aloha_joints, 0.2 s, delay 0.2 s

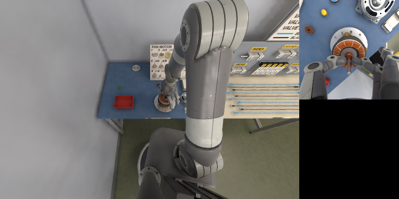R joints -29 29 -11 127 6 30 131, 453 139 112, -1 0 -100, -66 -75 1, 13, tips 0 -20 158, 30 95 176, 0 17 160, -30 95 176. Torso joints 873. Base. Camera 3 171 873, 46 10 -88, 21 -98 0
[-0.510, 0.506, -0.194, 2.214, 0.098, 0.521, 2.291, 0.09, 0.000, -0.020, 0.158, 0.030, 0.095, 0.176, 0.000, 0.017, 0.160, -0.030, 0.095, 0.176, 0.873, 0.000, 0.000, 0.000]

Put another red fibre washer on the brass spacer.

[-0.509, 0.512, -0.191, 2.215, 0.105, 0.510, 2.292, 0.09, 0.000, -0.021, 0.158, 0.030, 0.095, 0.176, 0.000, 0.017, 0.160, -0.030, 0.095, 0.177, 0.873, 0.000, 0.000, 0.000]
